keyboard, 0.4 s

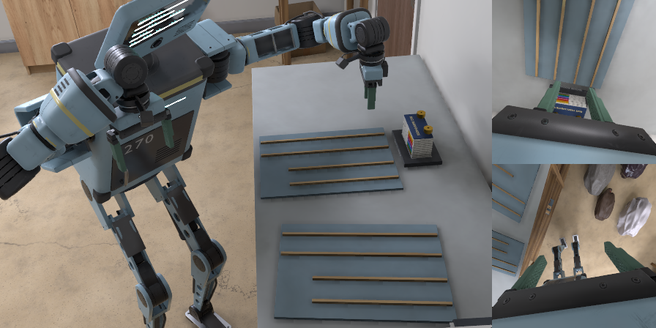R -281 725 1044, 0 100 0, -77 0 -64, 110. L 274 895 1474, 0 100 0, 2 0 100, 50. Base. Camera 1088, -5 59 80, 100 9 0

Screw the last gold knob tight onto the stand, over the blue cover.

esc
